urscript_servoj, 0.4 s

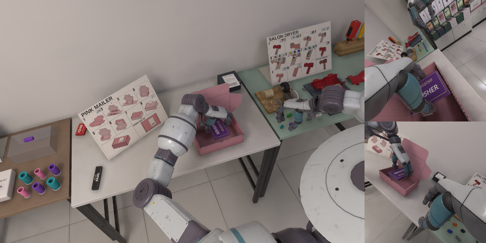R joints 77 79 -70 128 65 -52 44, 569 -286 1062, -4 17 -98, 97 23 0, 41, tips 21 27 154, 30 89 155, 5 89 154. L joints 71 25 -56 83 80 -74 -45, 737 -15 976, 6 1 -100, -2 100 1, 81, tips 21 -7 154, 29 -108 155, 6 -108 155. Torso joints 535. Base. Camera -27 309 2029, 63 -12 -77, -31 -94 -11
servoj([1.3387, 1.3783, -1.2166, 2.2259, 1.1401, -0.9143, 0.7658]) # right
rq_move(168) # right
set_thumb([0.021, 0.027, 0.154]) # right
set_index([0.030, 0.089, 0.155]) # right
set_middle([0.005, 0.089, 0.154]) # right
servoj([1.2445, 0.4369, -0.9721, 1.4555, 1.4039, -1.2941, -0.7926]) # left
rq_move(82) # left
set_thumb([0.021, -0.007, 0.154]) # left
set_index([0.029, -0.108, 0.155]) # left
set_middle([0.006, -0.108, 0.155]) # left
set_torso([0.535])
set_base([0.000, 0.000, 0.0000])

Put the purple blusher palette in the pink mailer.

set_thumb([0.021, 0.028, 0.154]) # right
servoj([1.2348, 0.4347, -0.9725, 1.4404, 1.4010, -1.2831, -0.8109]) # left
rq_move(113) # left
set_thumb([0.021, -0.015, 0.154]) # left
set_index([0.029, -0.104, 0.155]) # left
set_middle([0.006, -0.103, 0.154]) # left
